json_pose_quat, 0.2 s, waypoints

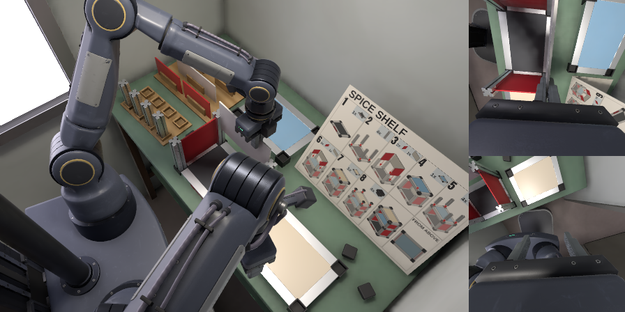R 302 -172 1146, 0 0 -100, 0 -100 0, 70. L 479 122 970, 0 0 -100, 96 28 0, 3. Base. Camera 211 -342 1746, 22 49 -85, 92 -40 0
{"right": {"position": [0.302, -0.172, 1.146], "rotation": [0.000, 1.000, 0.000, -0.002], "gripper": 0.070}, "left": {"position": [0.479, 0.122, 0.970], "rotation": [0.001, -0.601, -0.800, -0.001], "gripper": 0.003}, "base": [0.000, 0.000, 0.000]}

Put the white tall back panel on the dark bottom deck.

{"left": {"position": [0.478, 0.121, 0.935], "rotation": [0.001, -0.600, -0.800, -0.002], "gripper": 0.000}}
